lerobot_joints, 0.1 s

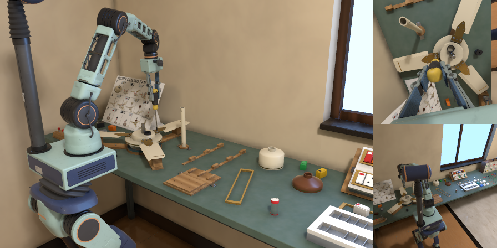R joints 4 26 29 87 -15 70 115, 530 142 260, 2 -2 -100, -100 -4 -2, 31. Torso joints 322. Base. Camera -651 -1167 689, 69 65 -31, 67 -74 -3
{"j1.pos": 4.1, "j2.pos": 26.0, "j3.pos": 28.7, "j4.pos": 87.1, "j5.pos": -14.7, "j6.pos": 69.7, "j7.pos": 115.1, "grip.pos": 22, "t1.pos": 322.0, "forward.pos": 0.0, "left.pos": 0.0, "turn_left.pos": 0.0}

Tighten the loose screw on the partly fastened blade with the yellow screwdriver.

{"j1.pos": 7.7, "j2.pos": 26.5, "j3.pos": 33.3, "j4.pos": 87.7, "j5.pos": -16.3, "j6.pos": 69.5, "j7.pos": 90.4, "grip.pos": 16, "t1.pos": 322.0, "forward.pos": 0.0, "left.pos": 0.0, "turn_left.pos": 0.0}
